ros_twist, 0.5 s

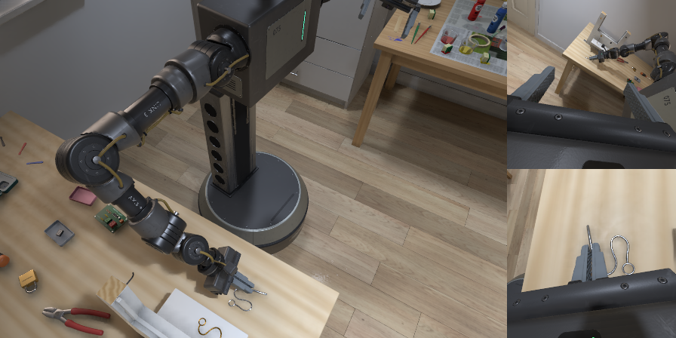R 407 -543 16, 65 24 -72, 35 -94 0, 4. L 362 86 457, 19 -90 -39, -91 -31 26, 110. Camera 620 -788 974, -37 47 -80, 79 61 0

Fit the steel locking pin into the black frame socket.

right_twist: {linear: {x: 0.000, y: -0.006, z: 0.048}, angular: {x: 0.00, y: 0.00, z: -0.42}}
right_gripper: {position: 0.000}
left_twist: {linear: {x: 0.000, y: 0.000, z: 0.000}, angular: {x: 0.00, y: 0.00, z: 0.00}}
left_gripper: {position: 0.110}
